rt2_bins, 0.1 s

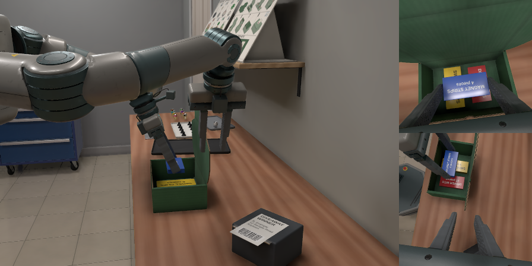R 713 27 1016, -11 31 -94, 95 32 0, 40. L 571 183 907, 39 13 -91, 32 -95 0, 99. Base. Camera 832 -852 1298, -16 95 -27, 99 17 -1

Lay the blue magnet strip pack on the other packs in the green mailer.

0 128 128 128 128 128 128 175 129 129 117 128 128 128 62 128 128 128
